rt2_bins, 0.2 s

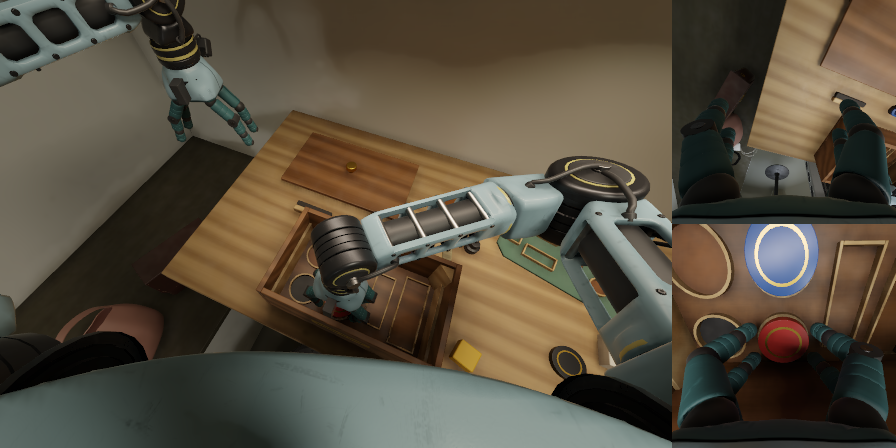R 245 9 838, -2 0 -100, -33 -94 1, 55, tips 19 -35 130, 19 35 131, -19 35 131, -19 -35 131. L 512 271 995, 0 0 -100, 0 -100 0, 112, tips 19 66 131, 19 -66 131, -19 -66 131, -19 66 131. Base. Camera 120 7 1347, 50 4 -87, 8 -100 0

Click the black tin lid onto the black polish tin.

0 128 128 155 128 128 128 126 128 128 128 128 128 128 128 128 128 128 128 128 128 128 128 128 128 128 0 128 128 128 128 128 128 128 128 128 128 128 128 128 128 128
